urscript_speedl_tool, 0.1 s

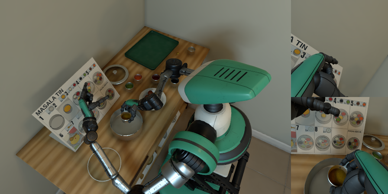R -101 890 517, -36 89 -27, -61 0 79, 33, tips 15 15 124, 15 80 125, 6 45 63, -10 42 56, -22 42 51. L -238 739 569, 44 -2 90, 83 37 -41, 72, tips 15 12 123, 15 -106 124, 6 -44 75, -10 -40 66, -21 -39 60. Base. Camera 999, 0 81 59, 100 0 0

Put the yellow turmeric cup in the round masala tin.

speedl(in_tool([-0.035, 0.006, 0.092, 0.00, 0.00, 0.00]), a=5) # right
rq_move(208) # right
set_thumb([0.000, 0.000, 0.000]) # right
set_index([0.000, 0.000, 0.000]) # right
set_middle([0.000, 0.000, 0.000]) # right
set_ring([0.000, 0.000, 0.000]) # right
set_little([0.000, 0.000, 0.000]) # right
speedl(in_tool([0.000, 0.000, 0.000, 0.00, 0.00, 0.00]), a=5) # left
rq_move(65) # left
set_thumb([0.000, 0.000, 0.000]) # left
set_index([0.000, 0.000, 0.000]) # left
set_middle([0.000, 0.000, 0.000]) # left
set_ring([0.000, 0.000, 0.000]) # left
set_little([0.000, 0.000, 0.000]) # left
set_base([0.000, 0.000, 0.00])
